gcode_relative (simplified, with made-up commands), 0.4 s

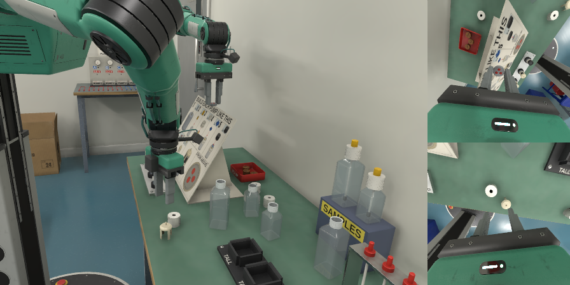R 393 -167 889, -1 0 -100, 60 -80 0, 42. L 523 134 1079, 0 0 -100, -89 -47 0, 26. Base. Camera 480 -916 1280, 4 95 -31, 100 -4 3

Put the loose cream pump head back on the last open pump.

T1 G91 G1 X4.5 Y-21.8 Z-35.8
T2 G91 G1 X-86.3 Y-23.7 Z-33.0 A-0.3 B0.0 C1.0 S24.6
